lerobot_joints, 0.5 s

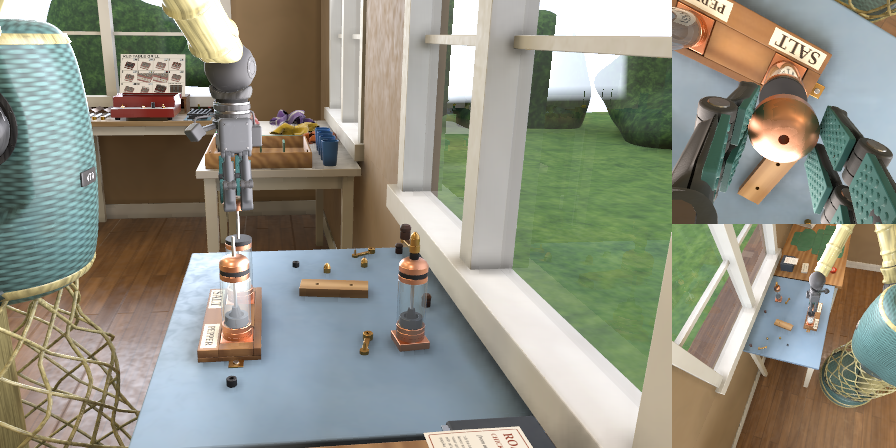R joints 145 24 45 133 -57 -51 58, 491 -45 1024, 0 0 -100, -32 95 0, 46. Torso joints 614. Base. Camera 711 -1111 1310, -3 95 -30, 100 4 1
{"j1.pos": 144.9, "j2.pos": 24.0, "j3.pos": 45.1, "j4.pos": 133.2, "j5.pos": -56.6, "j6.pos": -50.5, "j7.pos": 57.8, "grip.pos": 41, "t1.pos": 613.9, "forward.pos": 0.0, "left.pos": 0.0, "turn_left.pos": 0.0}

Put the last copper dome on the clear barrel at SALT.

{"j1.pos": 141.4, "j2.pos": 20.8, "j3.pos": 41.6, "j4.pos": 134.3, "j5.pos": -62.8, "j6.pos": -44.5, "j7.pos": 62.1, "grip.pos": 32, "t1.pos": 614.5, "forward.pos": 0.0, "left.pos": 0.0, "turn_left.pos": 0.0}
